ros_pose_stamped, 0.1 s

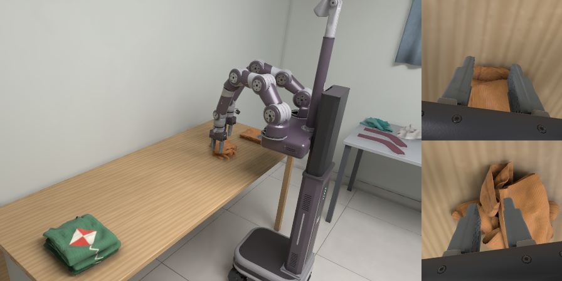R 493 -113 101, 0 0 -100, -100 4 0, 32. L 437 89 74, 0 0 -100, 100 -6 0, 45. Base. Camera -460 1616 920, 48 -78 -41, -83 -55 7
right_pose: {position: {x: 0.4928, y: -0.1127, z: 0.1011}, orientation: {x: -0.693, y: 0.721, z: -0.001, w: 0.002}}
right_gripper: {position: 0.0319}
left_pose: {position: {x: 0.4370, y: 0.0895, z: 0.0739}, orientation: {x: -0.728, y: -0.686, z: 0.000, w: 0.001}}
left_gripper: {position: 0.0448}
base: {forward: 0.0000, left: 0.0000, turn_left: 0.000}

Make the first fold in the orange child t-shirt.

right_pose: {position: {x: 0.4925, y: -0.1130, z: 0.1011}, orientation: {x: -0.693, y: 0.721, z: -0.001, w: 0.002}}
left_pose: {position: {x: 0.4329, y: 0.0854, z: 0.0530}, orientation: {x: -0.722, y: -0.692, z: 0.001, w: 0.001}}
left_gripper: {position: 0.0398}
